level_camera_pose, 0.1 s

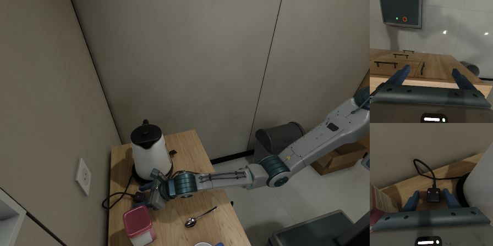R -202 670 390, -85 51 10, 12 0 99, 62. L 438 549 -142, 0 100 0, 27 0 -96, 110. Camera 701, -3 63 78, 100 4 0
R450668348415551510512500599062 L609637214500600500527500404110

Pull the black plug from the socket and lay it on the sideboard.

R455659347416553510512500599062 L610637215
